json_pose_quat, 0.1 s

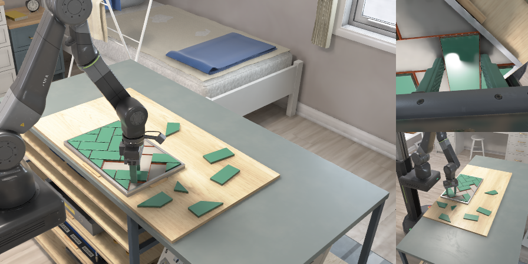R 415 -139 40, 0 0 -100, -71 -70 0, 54. Base. Camera -312 -1179 970, 59 62 -52, 73 -68 3
{"arm": {"position": [0.415, -0.139, 0.040], "rotation": [0.000, 0.923, -0.385, 0.001], "gripper": 0.054}, "base": [0.000, 0.000, 0.000]}

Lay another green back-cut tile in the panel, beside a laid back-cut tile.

{"arm": {"position": [0.415, -0.138, 0.047], "rotation": [0.000, 0.923, -0.385, 0.002]}}
